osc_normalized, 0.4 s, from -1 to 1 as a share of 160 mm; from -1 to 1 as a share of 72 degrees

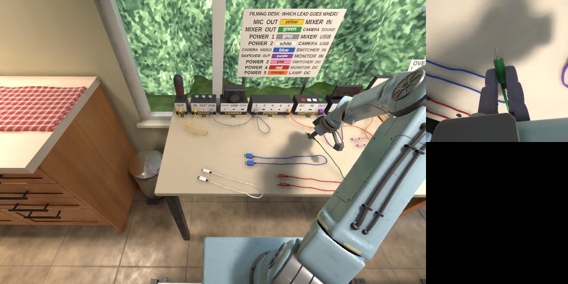R 565 -239 885, 28 18 -94, 54 -84 0, 10. Base. Head 0 49. Camera 18 185 1469, 66 0 -75, 0 -100 0

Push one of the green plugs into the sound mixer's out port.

[0.202, 0.650, -0.010, 0.001, 0.000, -0.101, 1.00, 0.000, 0.000, 0.000, 0.000, 0.000]
